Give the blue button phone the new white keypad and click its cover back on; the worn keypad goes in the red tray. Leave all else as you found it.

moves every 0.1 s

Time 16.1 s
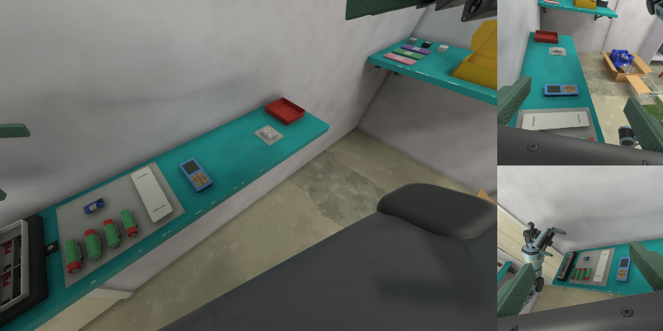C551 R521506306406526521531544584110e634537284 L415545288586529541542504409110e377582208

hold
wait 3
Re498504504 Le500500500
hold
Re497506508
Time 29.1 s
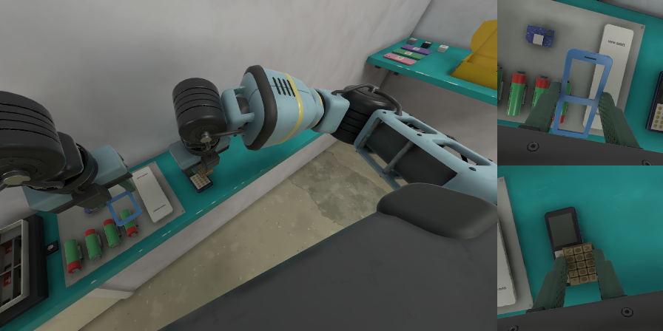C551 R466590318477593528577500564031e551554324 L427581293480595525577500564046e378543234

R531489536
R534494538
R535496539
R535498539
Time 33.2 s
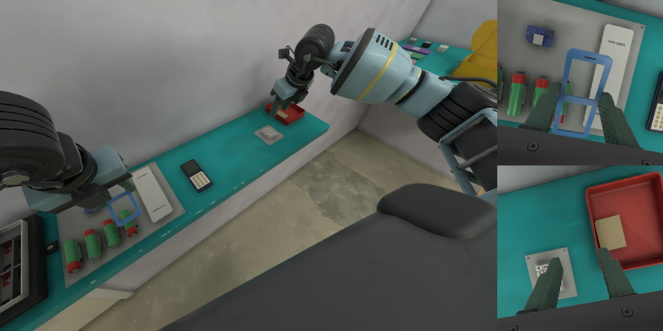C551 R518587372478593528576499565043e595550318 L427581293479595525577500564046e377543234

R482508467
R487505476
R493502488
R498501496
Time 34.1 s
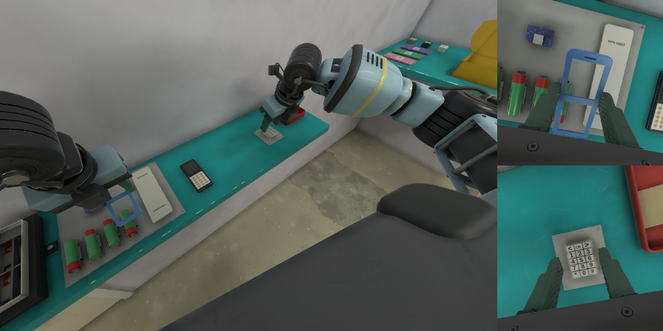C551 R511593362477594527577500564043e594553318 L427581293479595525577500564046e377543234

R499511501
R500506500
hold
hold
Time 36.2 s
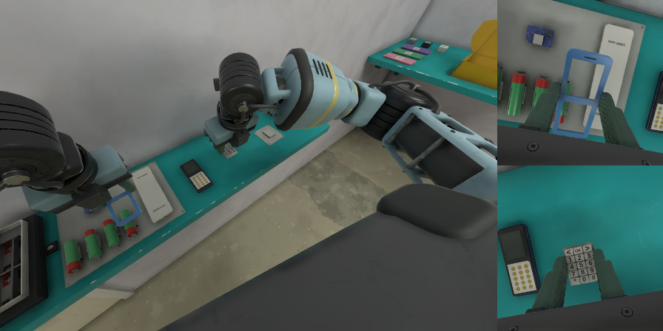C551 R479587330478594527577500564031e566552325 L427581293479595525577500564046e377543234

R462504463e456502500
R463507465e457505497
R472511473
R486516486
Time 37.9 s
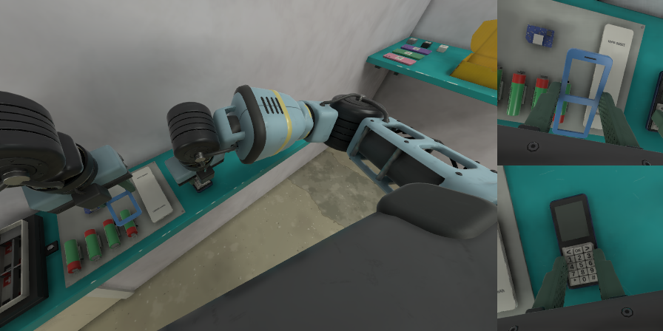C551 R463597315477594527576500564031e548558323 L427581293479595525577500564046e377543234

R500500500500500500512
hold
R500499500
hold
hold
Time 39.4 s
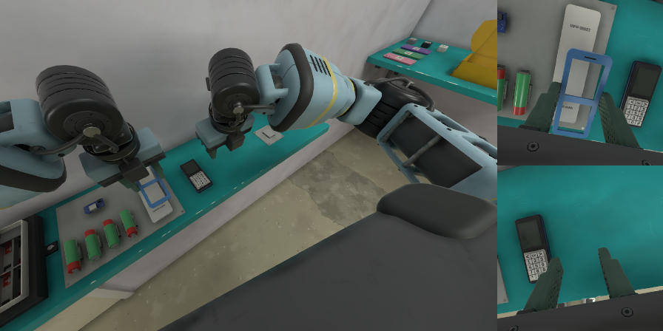C551 R480583328477594527576500565043e564551325 L440584306488598513577501564046e388545246

R541487530e544490496 L541512535491500492500
R541488529 L539514534491500492500
R538489527 L535516531492500493500
R530492522 L523518520496500496500
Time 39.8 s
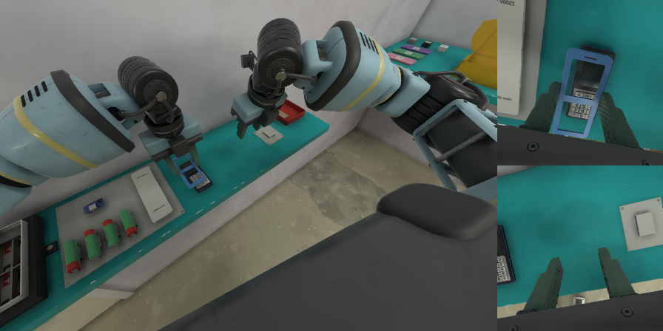C551 R497577340477594527576500565043e582548323 L456590320499600500577501564046e406548260

R521494516 L510519509499500498500
R510497508 L501512502
L499504500
R500500500
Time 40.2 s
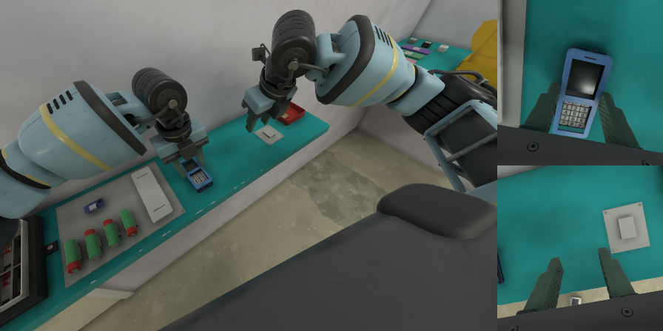C551 R501576343477594527576500565043e587547322 L457594321500600500577500564046e409551261

hold
hold
L500502500
L500504500
L500505500
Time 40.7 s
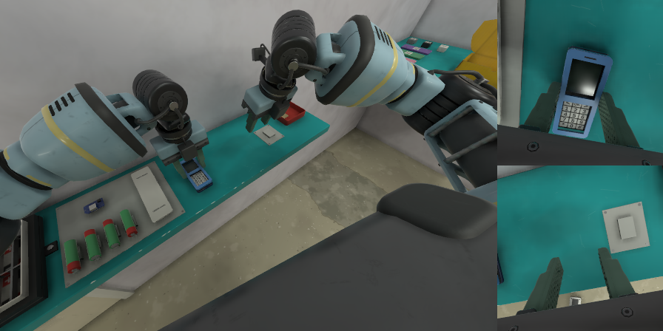C551 R501576343477594527576500564043e587547322 L457596321500600500577500564046e409551261

L500504500
L500504500
L500504500
hold
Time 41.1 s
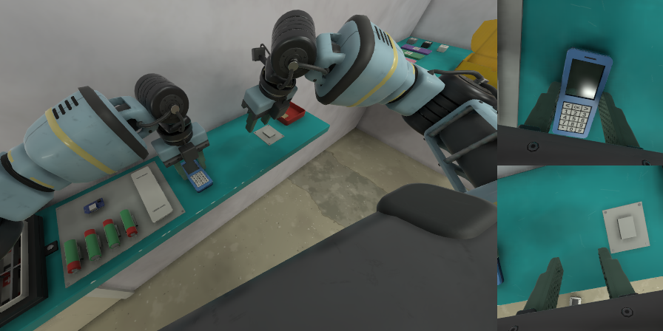C551 R501576343477594527576500564043e587547322 L457597321500600500577500564046e409552261

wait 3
L500504500
L500508500
L500511500
L500514500
L500518500
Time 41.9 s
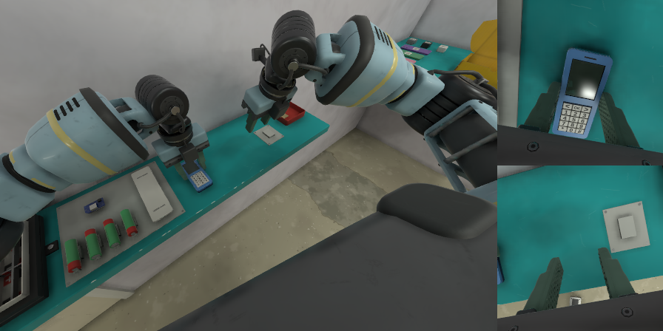C551 R501576343477594527576500564043e587547322 L457598321500600501577499564046e409552262

L501519500
L501518500
L501517500
L500510500
L500503500
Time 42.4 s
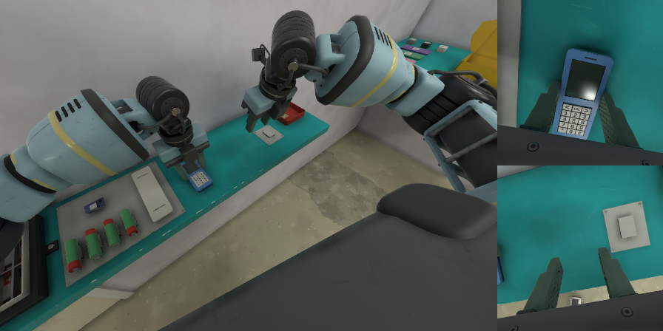C551 R501576343477594527576500564043e587547322 L457598321500600501577500564046e409552262

L500500500
L501497500
L500495500
L500495500
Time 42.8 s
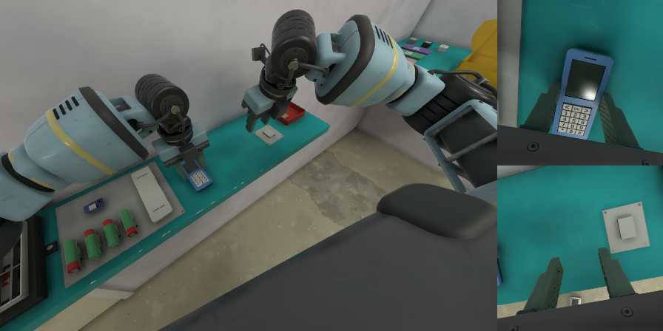C551 R501576343477594527576500564043e587547322 L457597321500600500577500564046e409552261

hold
R500500500
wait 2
L500503500
L500506500
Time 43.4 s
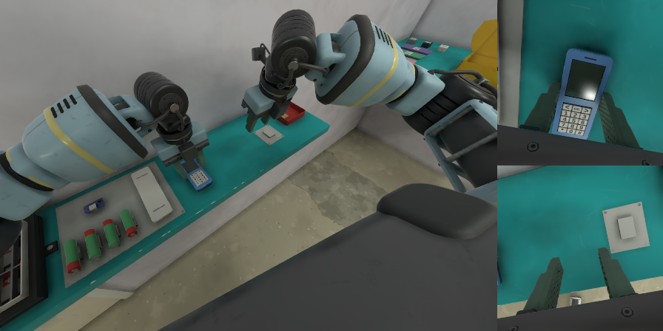C551 R501576343477594527576500564043e587547322 L457597321500600500577500564046e409552261

L500505500
L500502500
hold
hold
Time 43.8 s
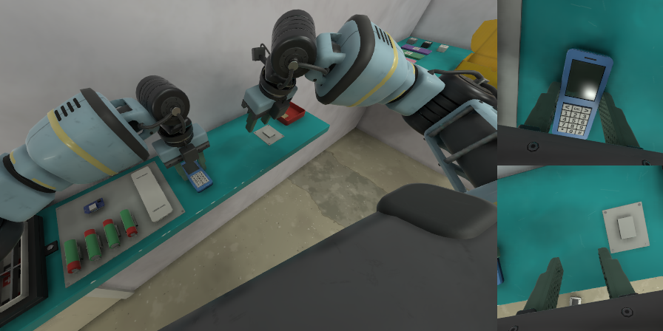C551 R501576343477594527576500564043e587547322 L457598321500600500576500564046e409552261

L500501500499500500524
hold
hold
L500501500500499499500
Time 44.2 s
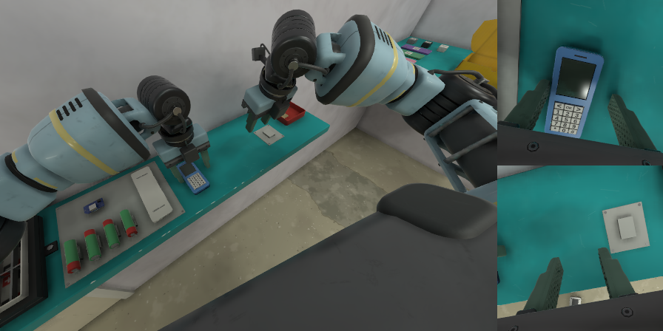C551 R501576343477594527576500564043e587547321 L457598321500600500576501564070e409552261

L500493500
L500481500
L495471493502500502500
L488467479505500504500e477480489
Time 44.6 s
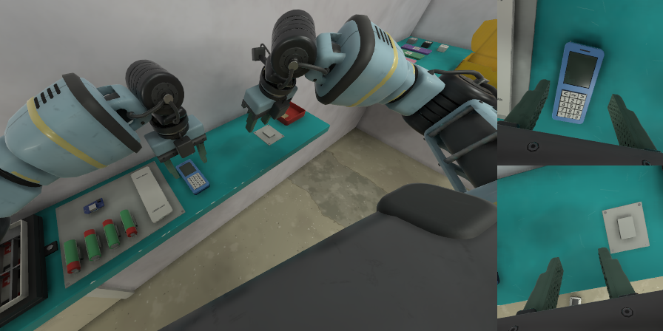C551 R501576343477594527576500564043e587547321 L456591320499600501576500565070e408549261

L480468468508500507500e466474481
L475473460510500508500e463471476
L474478457510500509500e463477472
L475481457510500509500e466476470
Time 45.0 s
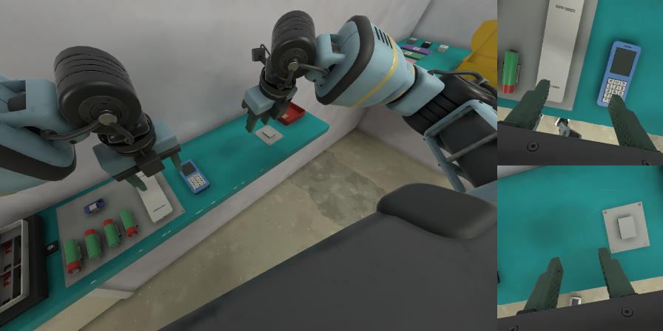C551 R501577343477594527576500564043e587547322 L446578302486598517576500565070e392538251

L478484463509500507500e475473473
L483487472506500506500e482480479
L489492483503500504500e489491487
L496497493e496496495
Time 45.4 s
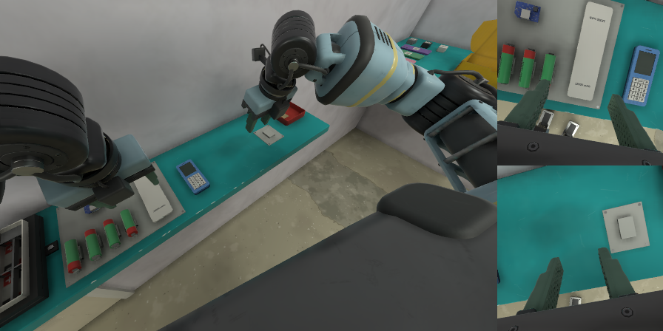C551 R501576343477594527576500564043e587547322 L440573291479594525576500565070e384530242

hold
L500501500500500500500
L500500500
hold
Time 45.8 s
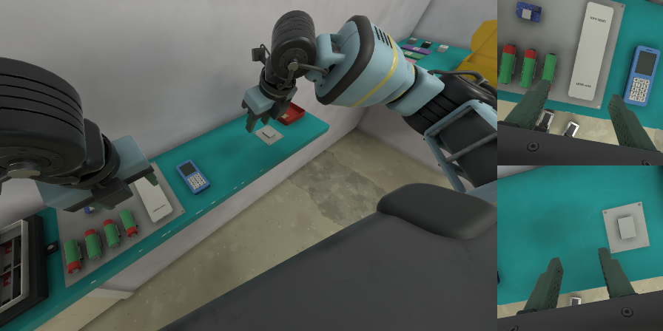C551 R501577343477594527576500564043e587547322 L440573291478594525576500565070e384530241

hold
hold
hold
hold
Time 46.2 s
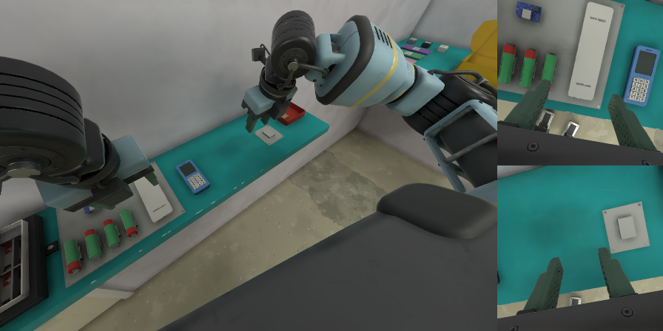C551 R501576343477594527576500564043e587547322 L440573291478594525576500565070e384530241

hold
hold
hold
hold
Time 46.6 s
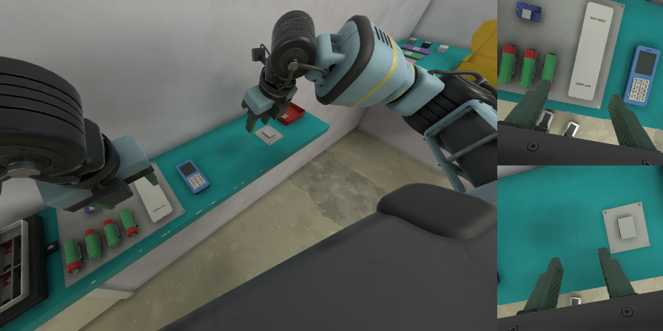C551 R501576343477594527576500564043e587547322 L440573291478594525576500565070e384530241

done
